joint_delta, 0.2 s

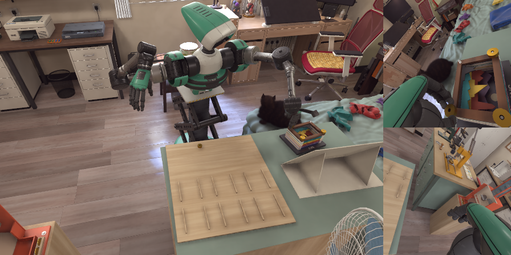R joints 130 102 -70 128 -100 115 -126, 327 -449 309, 0 0 -100, 76 -65 0, 96, tips 15 -12 123, 21 106 124, 4 106 125, -13 107 122, -28 104 102. L joints 120 22 -122 66 101 -111 154, 573 242 107, 0 1 -100, 49 -87 -1, 17, tips 14 -30 124, 23 -62 125, 6 -62 125, -10 -43 56, -22 -41 51. Torso joints 193. Base. Camera 1212 -638 925, -68 32 -66, 42 91 0

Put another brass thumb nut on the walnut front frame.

Rt500500500m500500500 L504510499527484516483485t502488497i499508497m500504499r500500500l500500500 B500500500
